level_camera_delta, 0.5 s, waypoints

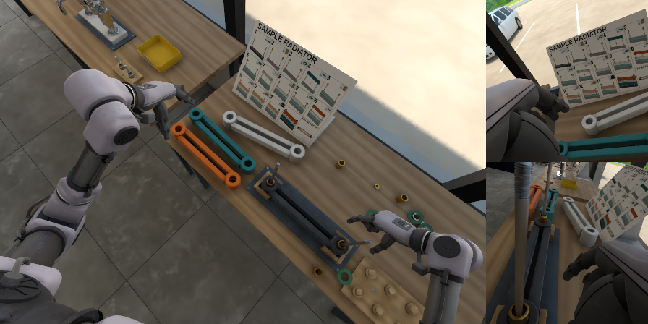R 363 747 56, -33 93 -16, -47 -2 88, 61, tips 15 -7 124, 25 95 126, 5 44 75, -11 40 66, -27 37 59. L -171 533 333, 18 98 -8, -39 0 -92, 96, tips 15 12 123, 26 -105 124, 5 -106 125, -16 -106 122, -40 -102 103. Base. Head 23 69. Camera 869, 0 93 36, 100 0 0

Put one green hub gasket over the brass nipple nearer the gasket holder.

R556538523497538493473t501521487i499485488m500500500r500500500l500500500 L500500500
